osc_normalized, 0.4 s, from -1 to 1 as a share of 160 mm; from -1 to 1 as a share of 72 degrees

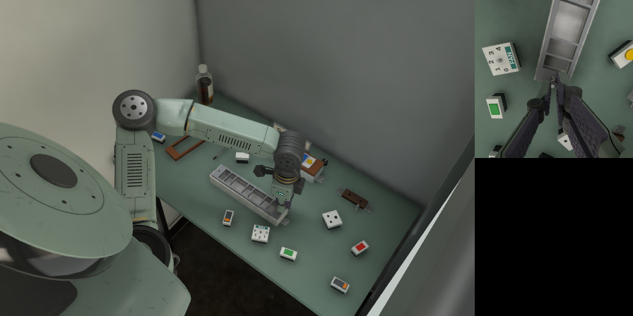R 647 -45 72, 0 0 -100, 95 30 0, 7. Base. Camera 94 -374 1130, 45 40 -80, 65 -76 -1

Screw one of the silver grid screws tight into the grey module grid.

[-0.005, 0.004, -0.062, 0.000, 0.000, 0.000, 1.00, 0.000, 0.000, 0.000]
